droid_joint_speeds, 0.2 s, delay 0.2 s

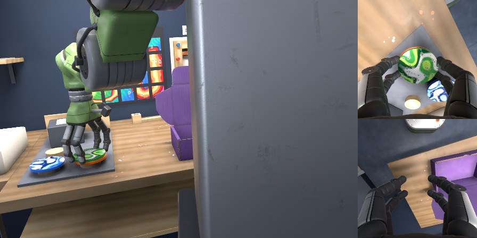R joints -4 -23 75 59 55 -135 -35, 485 -153 170, 7 7 -99, -1 100 7, 44, tips 18 -30 146, 18 30 146, -18 30 146, -18 -30 146. L joints 31 -17 57 55 39 -116 -17, 419 399 44, 0 0 -100, -90 43 0, 75, tips 19 47 147, 18 -44 147, -18 -45 147, -18 48 147. Torso joints 807. Base. Camera -301 132 320, 97 1 -26, 0 -100 -6

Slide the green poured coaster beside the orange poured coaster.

[0.00, 0.00, 0.00, 0.00, 0.00, 0.00, 0.00, 0.65, 0.000, 0.000, 0.000, 0.000, 0.000, 0.000, 0.000, 0.000, 0.000, 0.000, 0.000, 0.000, 0.00, 0.00, 0.00, 0.00, 0.00, 0.00, 0.00, 0.24, 0.000, 0.043, 0.000, 0.000, -0.059, 0.000, 0.000, -0.054, 0.000, 0.000, 0.043, 0.000, 0.000, 0.000, 0.000, 0.00]
